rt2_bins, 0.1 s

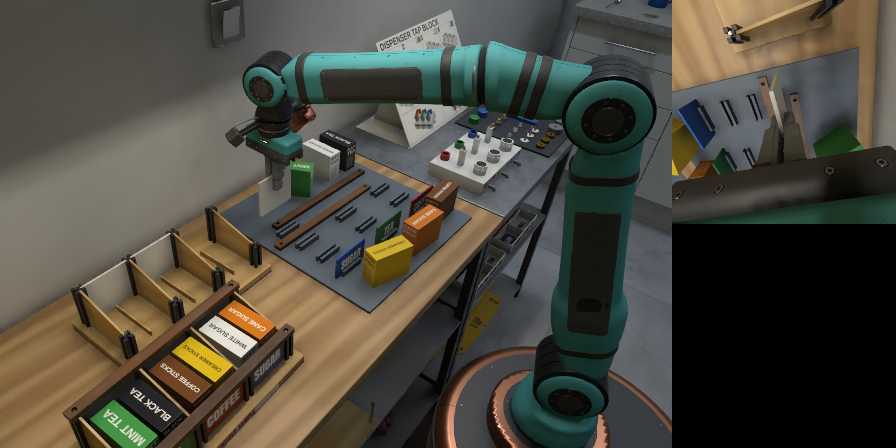R 693 222 148, 0 -2 -100, 100 2 0, 3. Camera 21 881 780, 48 -62 -62, -77 -64 5

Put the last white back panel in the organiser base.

0 138 148 133 126 128 130 255
